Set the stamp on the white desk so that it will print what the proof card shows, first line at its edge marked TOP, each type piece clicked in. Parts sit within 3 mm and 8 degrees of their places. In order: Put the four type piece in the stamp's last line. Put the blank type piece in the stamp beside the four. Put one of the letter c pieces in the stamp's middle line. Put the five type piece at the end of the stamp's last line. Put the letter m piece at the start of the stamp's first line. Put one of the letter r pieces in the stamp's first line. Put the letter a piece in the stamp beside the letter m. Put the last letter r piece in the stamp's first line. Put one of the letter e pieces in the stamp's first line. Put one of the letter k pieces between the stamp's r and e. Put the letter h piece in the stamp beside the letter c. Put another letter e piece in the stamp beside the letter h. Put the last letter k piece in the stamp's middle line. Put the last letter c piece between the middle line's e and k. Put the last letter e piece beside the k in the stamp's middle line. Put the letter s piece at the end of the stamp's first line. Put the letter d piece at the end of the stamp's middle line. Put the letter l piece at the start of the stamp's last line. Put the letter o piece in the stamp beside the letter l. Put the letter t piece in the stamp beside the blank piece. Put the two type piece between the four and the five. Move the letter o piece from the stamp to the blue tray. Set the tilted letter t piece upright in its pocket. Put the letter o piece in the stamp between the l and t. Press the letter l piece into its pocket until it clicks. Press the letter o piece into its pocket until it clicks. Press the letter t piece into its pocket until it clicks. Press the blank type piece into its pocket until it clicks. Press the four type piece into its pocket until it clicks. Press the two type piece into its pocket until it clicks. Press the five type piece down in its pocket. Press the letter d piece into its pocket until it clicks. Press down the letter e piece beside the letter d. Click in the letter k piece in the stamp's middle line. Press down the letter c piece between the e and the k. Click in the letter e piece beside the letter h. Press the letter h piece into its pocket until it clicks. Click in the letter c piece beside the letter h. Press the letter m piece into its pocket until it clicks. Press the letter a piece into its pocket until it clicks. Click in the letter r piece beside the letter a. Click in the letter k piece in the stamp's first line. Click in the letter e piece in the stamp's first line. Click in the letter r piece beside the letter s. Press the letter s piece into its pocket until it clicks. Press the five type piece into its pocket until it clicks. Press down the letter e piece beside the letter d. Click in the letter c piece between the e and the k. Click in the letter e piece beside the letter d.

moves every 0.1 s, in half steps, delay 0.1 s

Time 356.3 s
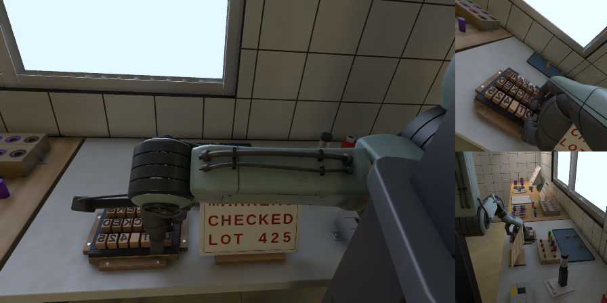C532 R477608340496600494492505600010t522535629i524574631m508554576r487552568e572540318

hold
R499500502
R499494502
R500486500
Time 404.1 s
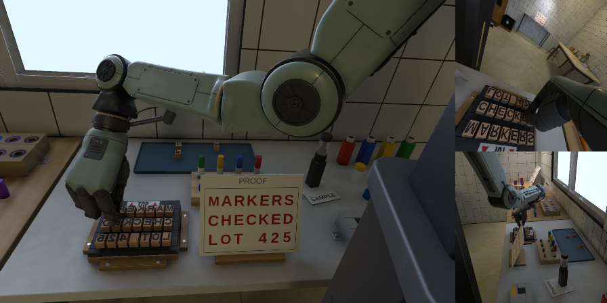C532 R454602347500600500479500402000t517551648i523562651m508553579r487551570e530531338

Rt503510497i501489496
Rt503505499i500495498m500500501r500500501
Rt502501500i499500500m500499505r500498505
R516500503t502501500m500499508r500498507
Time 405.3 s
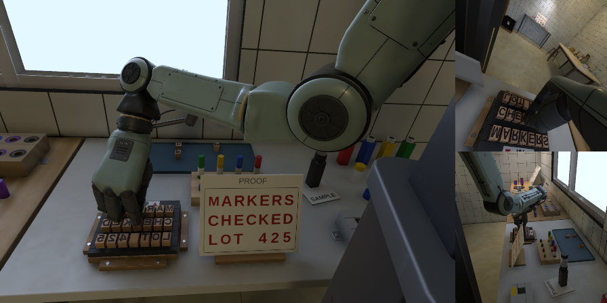C532 R464603348500600500479500402000t518547649i522562650m508553587r487548578e538534335

R504532498m500500499r500500499
R504534501t502507498i500498499
R503536503m500500499
R503536505
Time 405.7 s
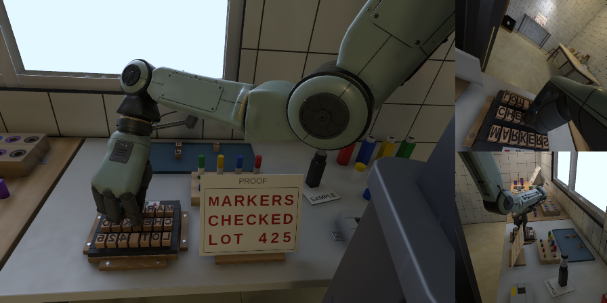C532 R464604348499600500479500402000t518546649i523560650m508552588r487549578e538533336

R503534508t503517495i502485494m500500496r500500496
R503520505
R503494503
R501484501m500500496r500501497
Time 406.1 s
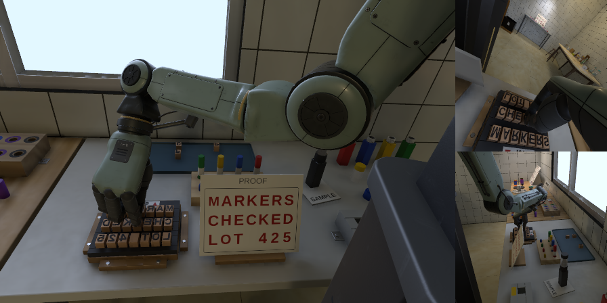C532 R464604348499600499479499402000t517547649i523560650m508552584r487549574e538534336

R501488499t503511497i501494498r500501497
Rt504515496i502489496m500500496r500501497
Rt504514496i502489496m500500496r500501497
Rt503507498i501494498m500501498r500501498
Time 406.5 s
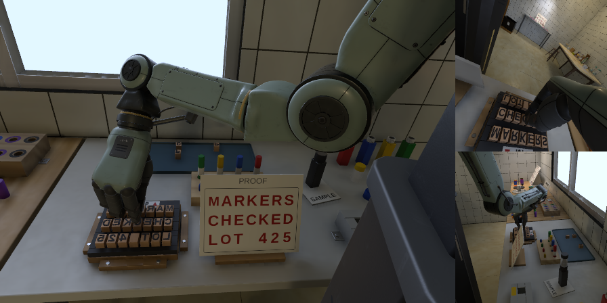C532 R464602348500600500479500402000t517549649i522562650m508553580r487550571e539534335

Rt503505498i501495498m500500502r500500502
R492500503t503509497i501492497
R482496508i501491497m500501499r500501499
R468492515t502504499i500496499
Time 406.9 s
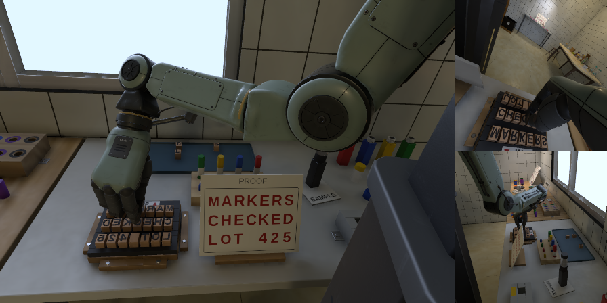C532 R464602348500600500479500402000t517549649i523562650m508553579r487550571e538534335

R456492520i501496499m501500500r500500499
R446490525t502503499i501497499m500499503r500499502
R442490526t502503499m500499504r500499504
R446490525m500500503
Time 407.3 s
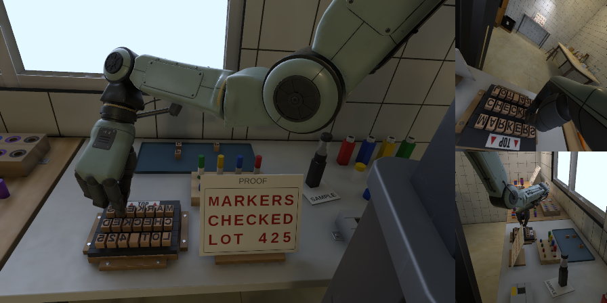C532 R454600352500600500479500402000t517549649i523563651m509553580r487550570e529529340

R459490520
R474492512
hold
R500500500
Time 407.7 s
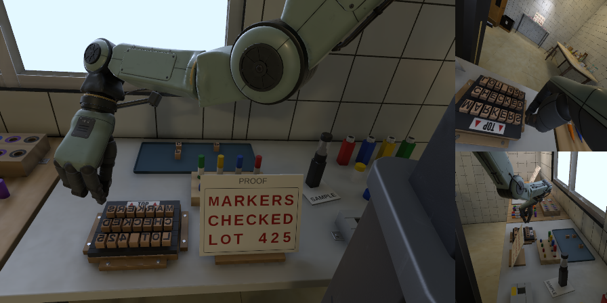C532 R445598356500600500479500402000t517549649i523563650m508553582r487550573e519523346

hold
Rt502503498
hold
hold
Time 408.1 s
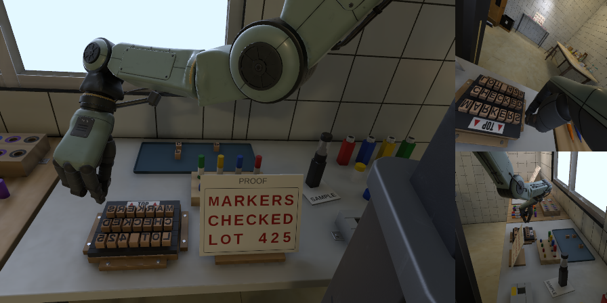C532 R445598356500600500479500402000t517548648i523563650m509553582r487550573e519523346

hold
R504502495i501498499
R525512474
R548522452
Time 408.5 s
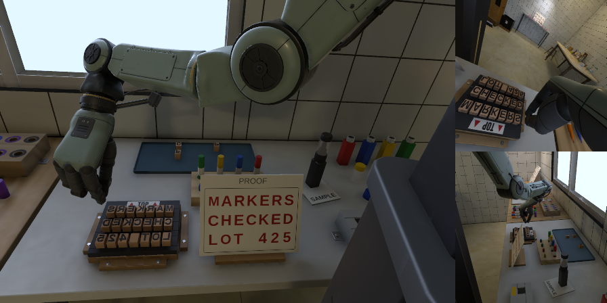C532 R445598356500600500479500402000t518548648i523563650m509553582r487550573e519523345

R548520454
R533512468
R515510486
R503512497
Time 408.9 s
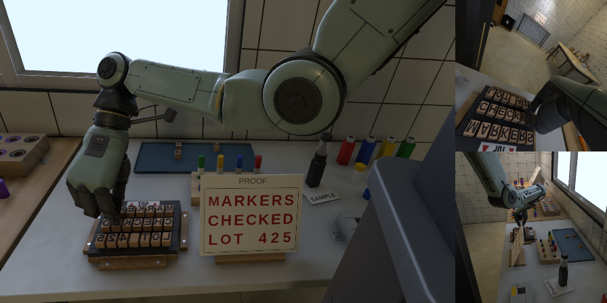C532 R454602347500600501479500402000t518548647i524563650m509553582r487550573e530530338

R497518500
R500526497
R503534497t502508498i501493498
R503540500t502513496i501489496m500500498r500500498
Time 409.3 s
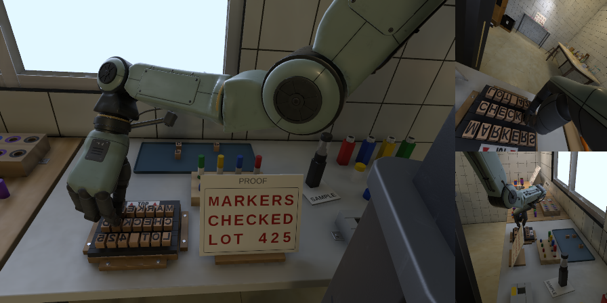C532 R454603347500600500479500402000t518547648i524561650m509553582r487550573e530530338

R503542503t502514496i501489496m500500496r500501497
R502542504t502515496r500501497
R502542507m500500497r500501497
R502538507i501488496m500501497
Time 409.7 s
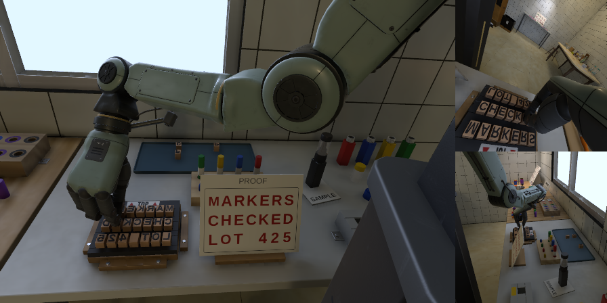C532 R454603347500600500479500402000t518549648i524562650m509553579r487551570e529530339

R502516504i501488496
R501492498t502514496i500487495r500500499
R503488497t502509498i500491497
R501490498t502502500i499500500m500499503r500499502
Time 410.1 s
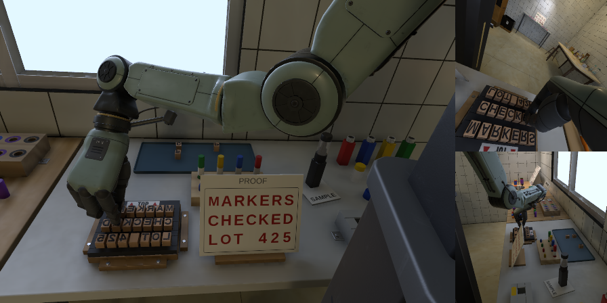C532 R454603347500600500479500402000t517549648i523561650m509554576r487551568e530531338

Rt503502500i500502501m500499507r500498506
Rt503504499i500498499m499499509r500498508
Rt503506499i501496499
Rt502503499i500499500m500500504r500500504
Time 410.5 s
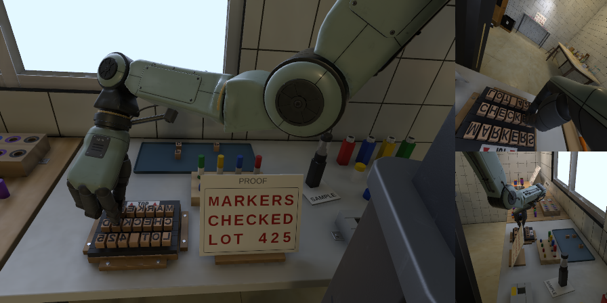C532 R454601347500600500479500402000t517547649i523561650m508553584r487549575e530531338

R495498506t502503499i500501500m500500503r500500503
R489494512
R483492520t502503499i500499500m500500502
R476492524t502503499i500501500r500499501
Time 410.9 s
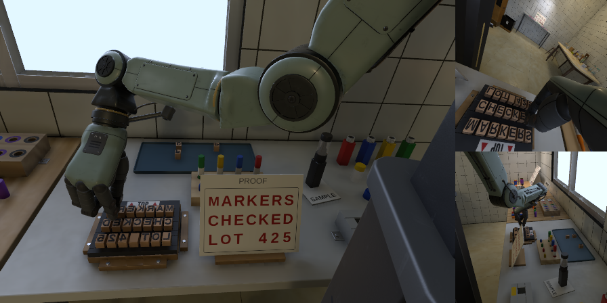C532 R453601349500600500479500402000t517547649i523561650m508553588r487549578e529530339

R471490527t502504499i500500499
R472490529t502506499i501496499m500500498r500500499
R476490524m500500496r500500497
R484492518r500500496
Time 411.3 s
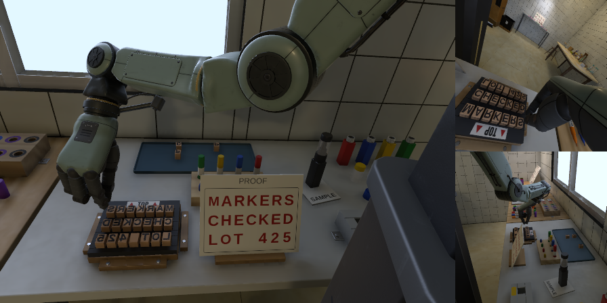C532 R446599355500600500479500402000t518549649i523564651m508553588r487548578e522525344

R492494509t502503499i500497499m500500497r500501497
R497498503t502502499i500499499m500499500r500501500
Rt502501499i499500500m500500502r500500502
Ri500501500m500500503r500499503
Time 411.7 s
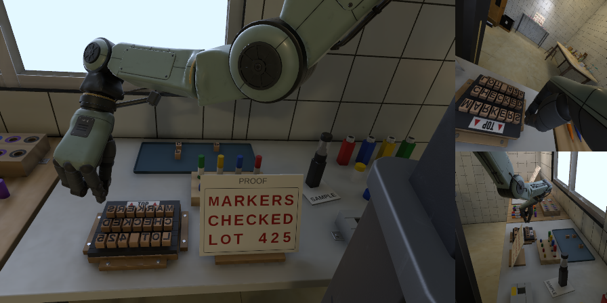C532 R445598357500600500479500402000t518548649i523562650m508552584r487549575e519523346

Rt501504499i500500499m500500503
Rt502505499i501496499m500500499r500500499
Rm500500497r500501497
hold
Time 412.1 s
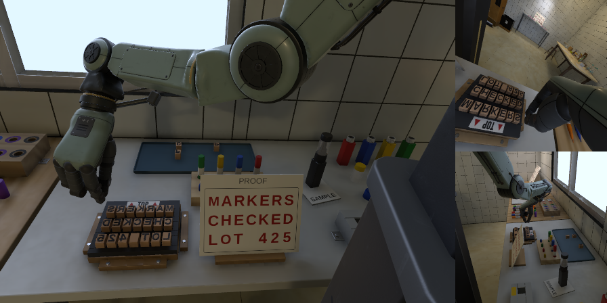C532 R445598357500600500479500402000t518548649i523564650m508552587r487548578e519523346

R500498500t501504499i500497499m500500498r500500498
R500490500t501496500i499505501m500501500r500500501
R500478500t501482500i498520501m500500503r500500503
R497460500t501474499i497530501m500500505r500499505
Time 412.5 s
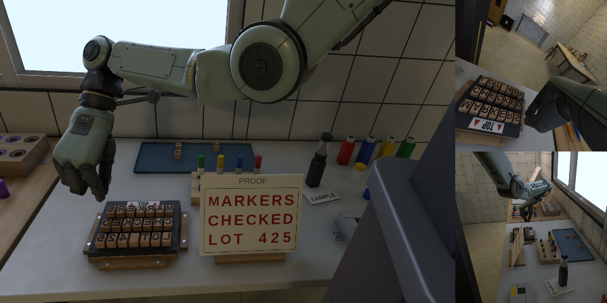C532 R445597357500600500479500402000t518547649i523562650m508553584r487549575e519523346

R493442502t500478499i498523498
R486428504m500500502r500500502
R479418506t500496500i499504499
R472418507i499501500
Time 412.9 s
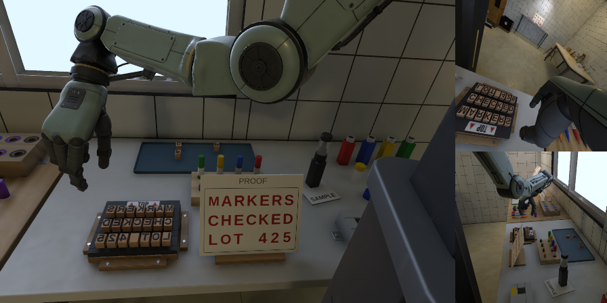C532 R443585357500600500479500402031t519521648i520591650m508552589r487548580e519523346

R469426510
R472442510t501501500
R476456506
R487476502i500499500
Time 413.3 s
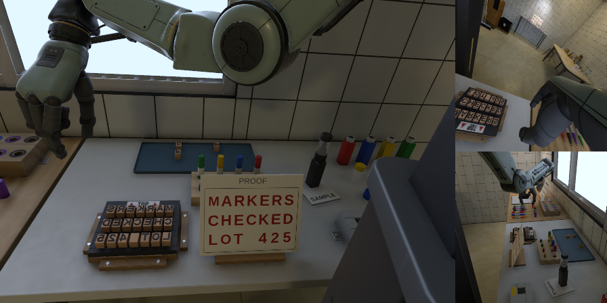C532 R436567359500600500479500402032t519521648i519592650m508552589r487548580e513519348

R496492502
hold
hold
hold
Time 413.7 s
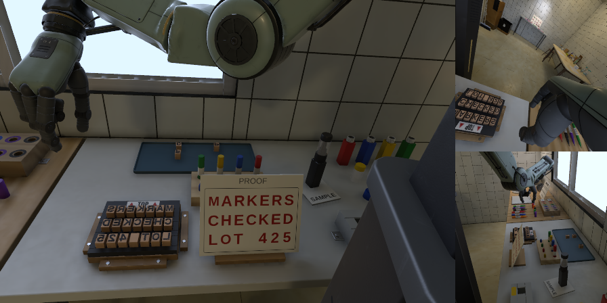C532 R435565360500600500479500402032t520521648i519591650m508552589r487548580e511517349

hold
hold
hold
hold
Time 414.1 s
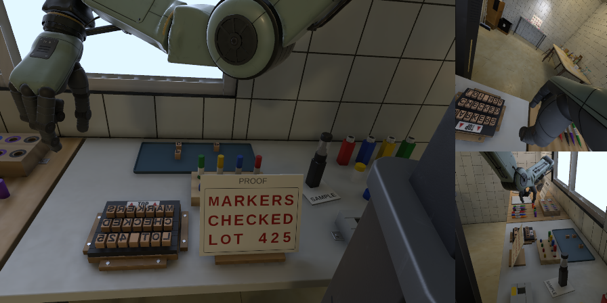C532 R435565360500600500479500402032t520521648i519591650m508552589r487548580e511517349

hold
hold
hold
hold
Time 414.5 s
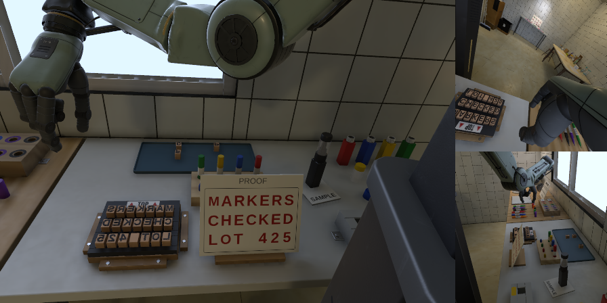C532 R435565360500600500479500402032t520521648i519591650m508552589r487548580e511517349

done
